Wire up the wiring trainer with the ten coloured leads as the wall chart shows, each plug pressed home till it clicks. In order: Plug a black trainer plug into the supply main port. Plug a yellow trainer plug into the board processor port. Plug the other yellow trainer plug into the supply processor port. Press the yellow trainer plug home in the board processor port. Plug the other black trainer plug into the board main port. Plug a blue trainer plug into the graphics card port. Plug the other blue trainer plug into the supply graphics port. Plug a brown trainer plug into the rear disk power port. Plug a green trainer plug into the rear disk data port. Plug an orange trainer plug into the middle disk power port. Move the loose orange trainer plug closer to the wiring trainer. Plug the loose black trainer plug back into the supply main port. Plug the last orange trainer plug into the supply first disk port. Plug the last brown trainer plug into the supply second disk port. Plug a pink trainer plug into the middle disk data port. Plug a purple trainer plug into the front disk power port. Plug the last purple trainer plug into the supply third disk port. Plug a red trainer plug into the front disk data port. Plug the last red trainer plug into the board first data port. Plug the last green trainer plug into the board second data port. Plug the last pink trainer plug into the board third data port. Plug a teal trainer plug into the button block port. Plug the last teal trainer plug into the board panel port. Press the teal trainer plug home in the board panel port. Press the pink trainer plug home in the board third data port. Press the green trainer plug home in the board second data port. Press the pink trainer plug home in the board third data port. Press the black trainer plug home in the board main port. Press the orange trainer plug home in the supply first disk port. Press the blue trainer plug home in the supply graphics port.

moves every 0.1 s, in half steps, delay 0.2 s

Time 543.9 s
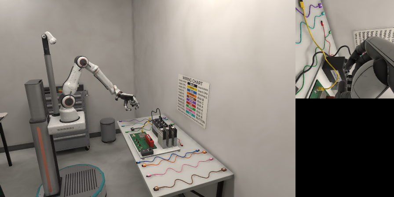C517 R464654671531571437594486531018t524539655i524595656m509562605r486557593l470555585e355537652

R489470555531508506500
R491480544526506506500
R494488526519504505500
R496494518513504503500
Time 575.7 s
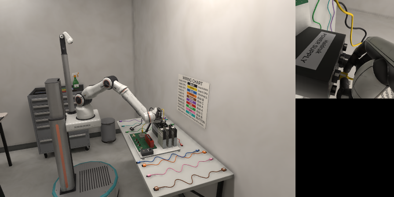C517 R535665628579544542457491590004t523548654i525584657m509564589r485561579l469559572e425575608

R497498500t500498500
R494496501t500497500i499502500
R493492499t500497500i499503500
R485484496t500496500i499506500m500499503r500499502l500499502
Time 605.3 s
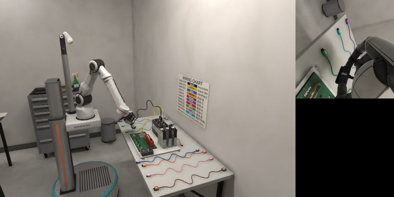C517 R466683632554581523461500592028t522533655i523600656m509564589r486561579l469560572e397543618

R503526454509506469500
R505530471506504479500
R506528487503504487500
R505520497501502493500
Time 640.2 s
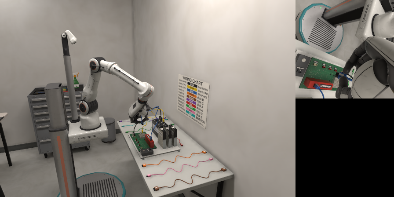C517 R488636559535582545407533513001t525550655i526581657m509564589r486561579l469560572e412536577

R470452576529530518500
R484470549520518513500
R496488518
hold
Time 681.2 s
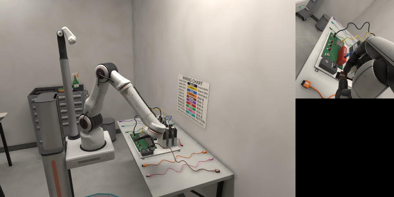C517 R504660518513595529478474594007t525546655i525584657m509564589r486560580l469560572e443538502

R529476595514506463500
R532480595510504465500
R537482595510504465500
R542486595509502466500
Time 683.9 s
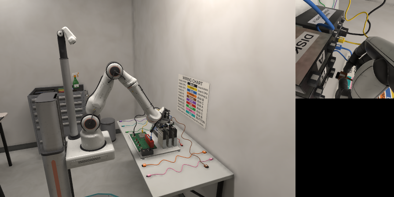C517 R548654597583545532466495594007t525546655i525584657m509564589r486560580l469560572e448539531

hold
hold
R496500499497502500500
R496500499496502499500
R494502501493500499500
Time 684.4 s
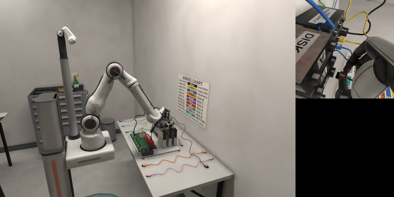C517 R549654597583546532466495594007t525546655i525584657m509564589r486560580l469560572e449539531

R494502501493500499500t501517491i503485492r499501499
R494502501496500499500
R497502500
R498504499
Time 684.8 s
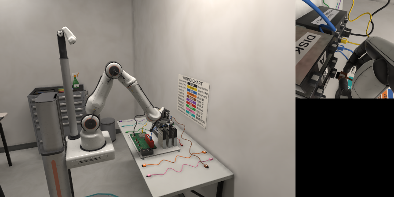C517 R548655597583546530467500594007t525546655i525584657m509564589r486561579l469560572e447539531

R498504499
R498504499
R498504499
hold
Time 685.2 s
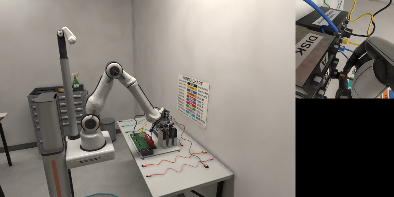C517 R548656597584546530467500594007t524546654i525584657m509564589r485561579l469560572e448539531

hold
hold
R500502497501500508500
R501504498502498514500
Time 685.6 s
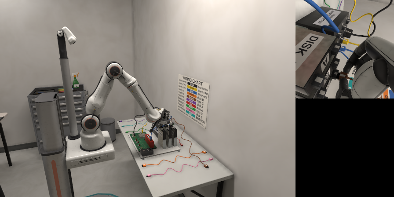C517 R548656598583546530467500594007t523546654i525584657m509564589r485561579l469560572e448539532

R501506498503498510500
R500506497502500504500
hold
hold
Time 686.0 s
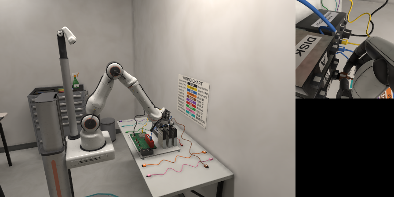C517 R548657598580551531466497594007t522546654i525585657m509564589r485561579l469560572e449539531

hold
R498508496510500503500
R499512494519500505500
R501514493516500505500
R501516496509500505500t505516494i503483492r500501500
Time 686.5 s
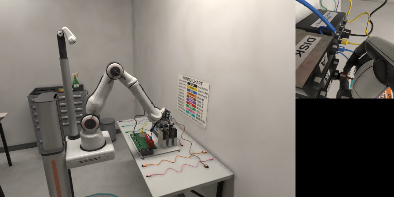C517 R548657598580551532466494594007t522546654i525585657m509564589r485561579l469560572e450540531

R500520497506500505500
R500520497
hold
hold
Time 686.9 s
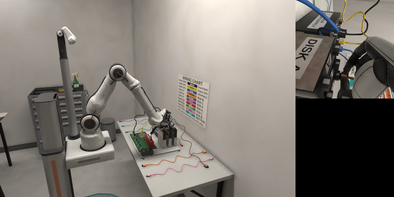C517 R548658597578551537466485593006t521547653i525585658m509564589r486561579l469560572e454542530

R498506499497500500500
R498502499494500498500
hold
R498502499
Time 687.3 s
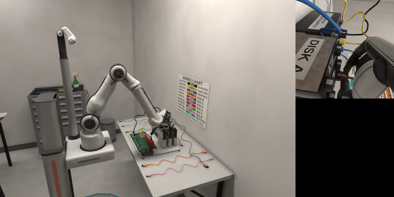C517 R548658597578551537466485593006t521547653i525585658m509564589r486561579l469560572e454542530

hold
hold
R500500497t503508497i502491496
R500498497t500501500i500499500
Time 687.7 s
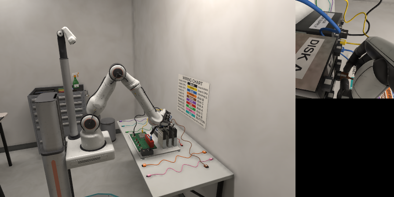C517 R548658597578551536466487593006t521547654i525585658m509564589r486561579l469560572e453542531

R500498497500502500500t500499500i500501500
Rt500498500i500502500
R497496498t500497500i500502500
R492492497t500497500i500503500
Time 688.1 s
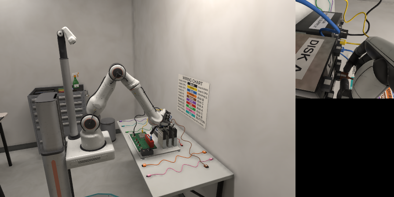C517 R548658597578551535466487593008t521546654i525586658m509564589r486561579l469560572e453542531

R485484493t501496500i499506499m500498506r500498505l501497503
R479480491t502498501i499504499m500499508l500498504
R476478491m500500508r500497509l501497508
R478480493m500500508r500499506l501499505
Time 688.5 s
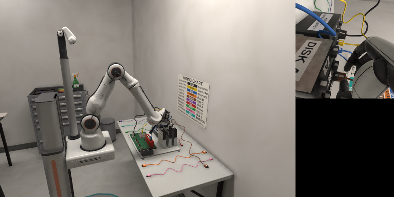C517 R546656596578551535466487593013t522542654i525591657m509563593r486560582l469558574e451540530

R485486493t501500500m500499507r500500505
Rr500500503l500500502
Ri500499499m500500503r500500503l500500502
Rm500500502r500500503l500500502
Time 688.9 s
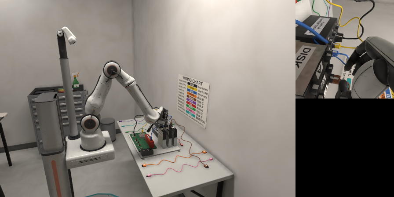C517 R542653595579551535466487593014t524542655i524592657m509562602r486558589l469556580e446538529

R497496500r500499502l501500502
R498486503503504500500r500499502
R497472508507510501500l501499502
R496458512516516502500
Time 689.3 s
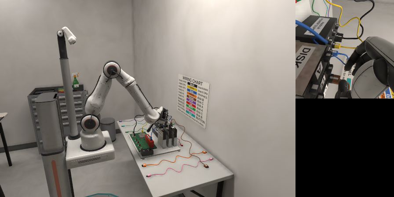C517 R542652595579551535467487593014t524542655i524592656m509562605r486558593l469556583e445538529

R498446519522520502500
R500438526528526504500
R504434531530528504500
R505436532533528503500
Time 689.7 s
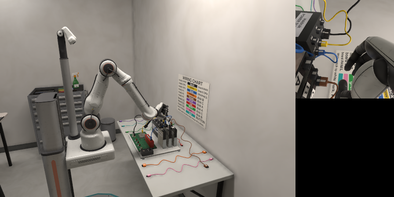C517 R542643598582549531480474594014t524542655i524592656m509562605r486557594l470555584e439535529

R509442530533528506500
R512450530533528506500
R513456528533528506500
R514464527534528509500
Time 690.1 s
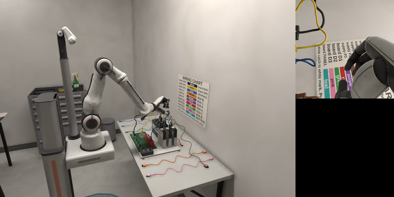C517 R544630605585547524502451587014t524542655i524592656m509562605r486557594l470555584e432533531

R516468525533528511500
R518476522529526508500
R516484518525522507500
R514492514522520507500
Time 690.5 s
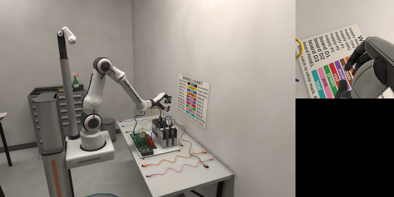C517 R547623610585549519521435573014t524542655i524592656m509562605r486557594l470555584e431533535

R510494510518516506500
R508496506512512504500
R505498504506508502500
hold
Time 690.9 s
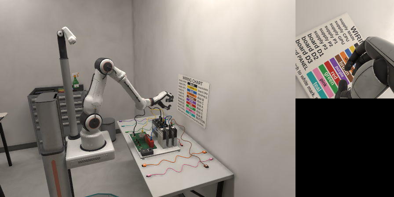C517 R551621614584552515537425555014t524542655i524592656m509562605r486557594l470555584e432534539

hold
hold
B500503500
B500511500
B500522500
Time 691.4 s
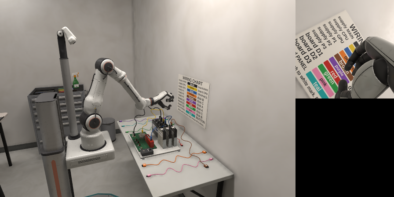C517 R551621614584552513539425553014t524542655i524592656m509562605r486557594l470555584e432534540

R498498503 B500534500
R498498503500500500500 B500544500
B499553501
B499559501
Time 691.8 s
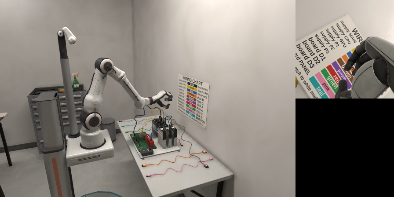C517 R548621622584552514538424553014t524542655i524592656m509562605r486557594l470555584e429534548

B499563500
B500565500
B500565501
B500563501
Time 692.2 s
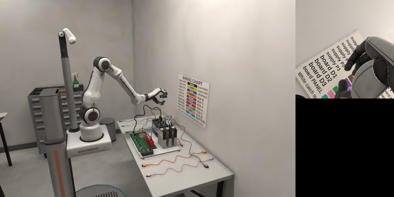C517 R539621646584553514538424553014t524542655i524592656m509562605r486557594l470555584e420534571

B499559500
B499553500
B500542501
B500533501
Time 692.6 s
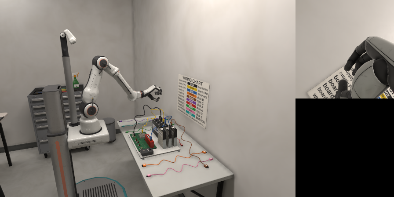C517 R530621672584553514538425553014t524542655i524592656m509562605r486557594l470555584e411534597

B500522500
B500510500
hold
hold
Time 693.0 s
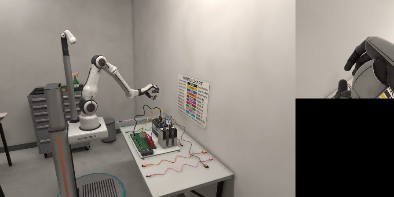C517 R524621686584552514538425553014t524542655i524592656m509562605r486557594l470555584e406534611

hold
hold
R504498501506506502500
R510500503513512506500
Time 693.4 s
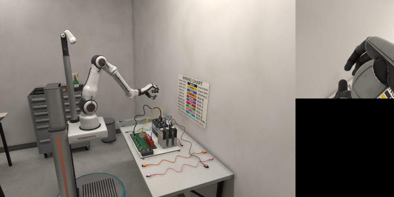C517 R524621686584553514538425553014t524542655i524592656m509562605r486557594l470555584e405534612

R515504510520520511500
R520508511524526514500
R524512511529528515500
R528520510530532516500
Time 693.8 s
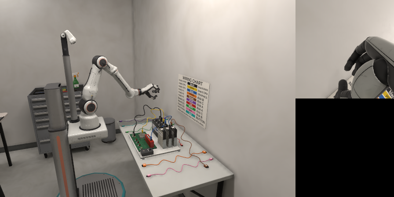C517 R526622687582555512546422543014t524542655i524592656m509562605r486557594l470555584e407536614

R529526508530534516500
R528532507530534516500
R530538504530536516500
R532542502530536516500
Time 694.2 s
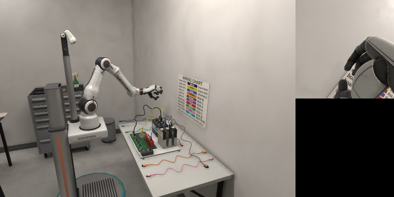C517 R532627690577564507563423513014t524542655i524592656m509562605r486557594l470555584e411540623

R531546499530536516500
R530550498530536516500
R530556498530534516500
R530560498530534516500
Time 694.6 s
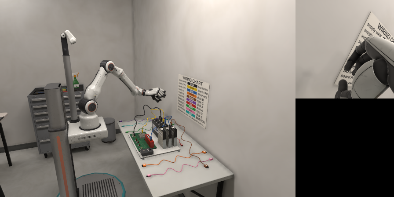C517 R539637691569572504571433478014t524542655i524592656m509562605r486557594l470555584e417547632

R529562495530536516500
R531564494530534516500
R529570492529534515500
R530574491530534516500
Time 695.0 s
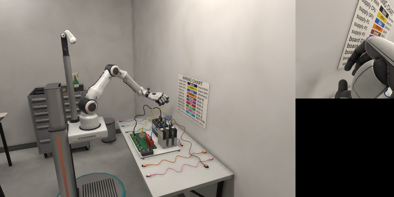C517 R545650691561579505568451445014t524542655i524592656m509562605r486557594l470555584e425557640

R527578491530534516500
R527580491529532515500
R523584493527530514500
R519580492526528513500
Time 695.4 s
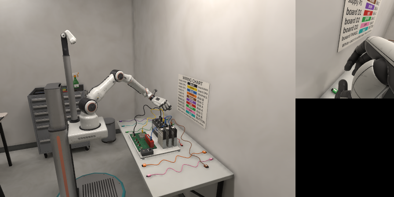C517 R551665690553584509558472423014t524542655i524592656m509562605r486557594l470555584e434569645

R513564493520520511500
R508548493512512507500
R504532495506506505500
R500520497505504504500
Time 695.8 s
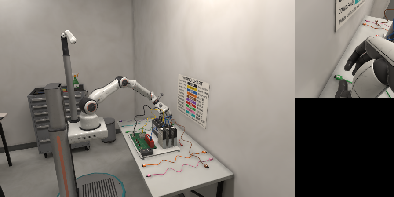C517 R556685689546588515539495408014t524542655i524592656m509562605r486557594l470555584e442583647

R500510497
R500506497
R500502497500500500500
hold
